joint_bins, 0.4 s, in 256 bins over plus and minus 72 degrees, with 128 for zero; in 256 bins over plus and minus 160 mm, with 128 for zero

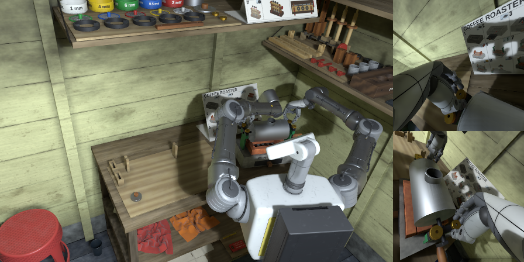R joints 86 64 -72 76 112 -60 -23, 772 -312 230, 0 0 -100, 65 76 0, 21, tips 15 31 135, 25 69 136, 7 67 136, -11 44 71. L joints 111 15 -99 65 91 -97 128, 739 -28 229, 0 0 -100, -48 -88 0, 23, tips 15 -28 134, 26 -69 135, 7 -66 136, -11 -44 71. Torso joints 648. Base. Camera -679 480 1202, 81 -14 -58, -12 -99 7

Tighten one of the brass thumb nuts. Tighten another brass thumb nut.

132 133 117 143 110 141 167 10 128 134 126 128 126 127 128 127 127 128 128 124 128 137 128 145 119 140 116 13 128 122 127 127 132 127 128 129 127 128 128 126 128 128 128 128
